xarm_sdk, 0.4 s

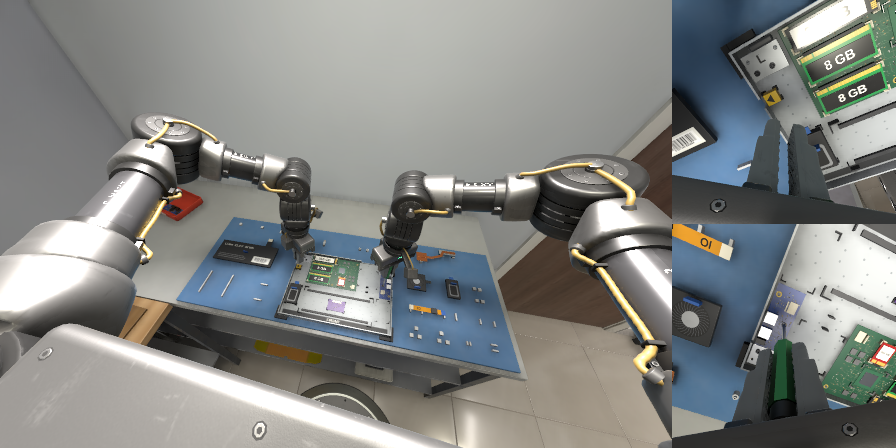R 487 -47 115, 0 0 -100, -63 78 0, 16. L 481 228 99, -8 7 -99, -62 -79 0, 9. Base. Head 14 48. Camera 125 19 692, 65 16 -74, 24 -97 0
right.set_servo_cartesian([487.4, -46.6, 114.6, -179.7, 0.0, -141.2])
right.set_gripper_position(121)
left.set_servo_cartesian([480.5, 227.9, 98.7, -179.9, 5.9, -38.2])
left.set_gripper_position(70)
base.move(0.0, 0.0, 0.0)
head.move(13.9, 47.9)

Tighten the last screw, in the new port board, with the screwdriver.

right.set_servo_cartesian([487.8, -46.6, 119.0, -180.0, 0.0, -136.9])
right.set_gripper_position(0)
left.set_servo_cartesian([482.0, 202.2, 102.2, -181.3, -7.8, -41.6])
left.set_gripper_position(233)
head.move(13.8, 47.9)
